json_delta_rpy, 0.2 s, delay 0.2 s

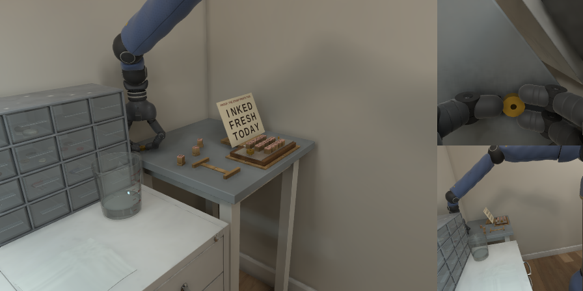R 316 -1133 1, -1 -1 -100, 97 -24 -1, 15, tips 0 -19 157, 15 18 159, -15 19 159. Base. Camera 445 -89 409, -34 -87 -36, -93 37 -1

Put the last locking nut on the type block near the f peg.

{"arm": {"position": {"x": -5.9, "y": 7.3, "z": 10.4}, "grip": 0.00, "thumb": {"thumb_x": 0.0, "thumb_y": 1.1, "thumb_z": 0.2}, "index": {"index_x": 0.0, "index_y": -1.4, "index_z": 0.5}}}
